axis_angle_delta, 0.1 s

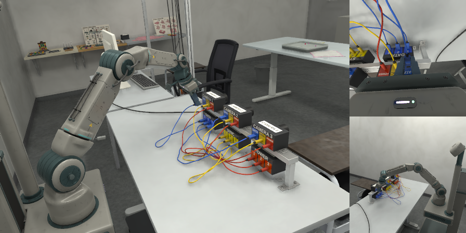R 677 313 141, 37 -1 -93, 1 100 0, 15. Base. Camera 166 -804 609, 30 87 -40, 93 -37 -9

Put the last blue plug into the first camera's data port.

position: 0.5 -0.1 0.0; rotation: 0.32 -0.62 0.71 0.7; gripper: 0.0
base: 0.0 0.0 0.0
